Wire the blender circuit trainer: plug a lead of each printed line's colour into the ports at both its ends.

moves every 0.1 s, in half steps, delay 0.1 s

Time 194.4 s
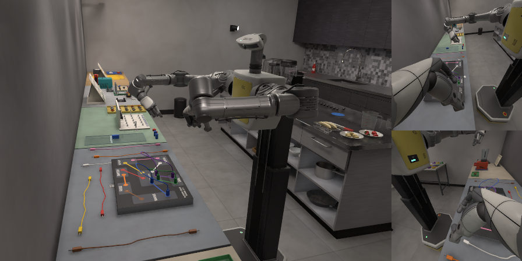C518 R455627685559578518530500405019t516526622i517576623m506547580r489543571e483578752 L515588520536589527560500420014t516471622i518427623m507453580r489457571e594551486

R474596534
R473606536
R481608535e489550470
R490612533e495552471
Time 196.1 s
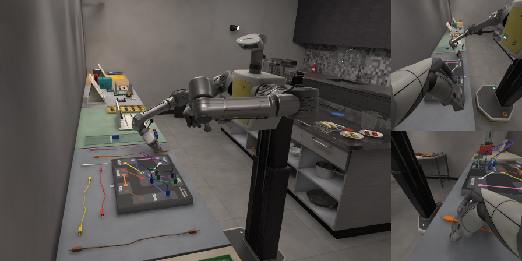C518 R456684698559579519531500405019t516526622i517576623m506547580r489543571e486606743 L515588520536589527560500420014t516471622i518427623m507453580r489457571e594551486

R511506504500500502500t501505500i501496500
R521514506
R523518506t501505500i501496500
R519518506t501505500i500496500
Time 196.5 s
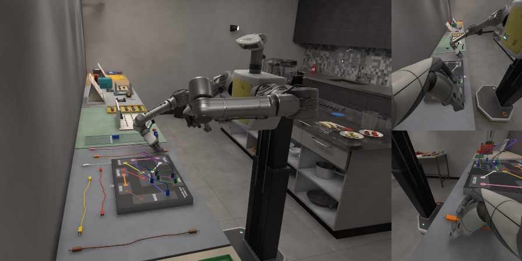C518 R459687698558579519531500405013t516531622i518572623m506547580r489543571e488607745 L515588520536589527560500420014t516471622i518427623m507453580r489457571e594551486

R513514504i500496500
R508508501t501504500i500496500
Rt500503501i500496501
Rt500503501i500496501
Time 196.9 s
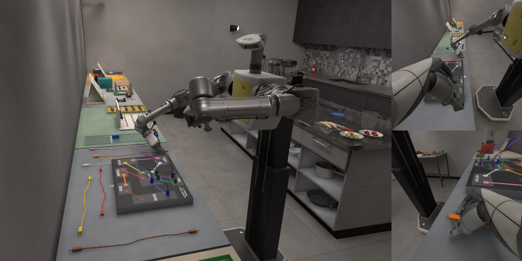C518 R461688699558579519531500405007t517534621i518568623m506547580r489543571e489608745 L515588520536589527560500420014t516471622i518427623m507453580r489457571e594551486

Rt500503501i500496501
Rt500504500i500496500
Ri500495500
Rt500499500i499500500
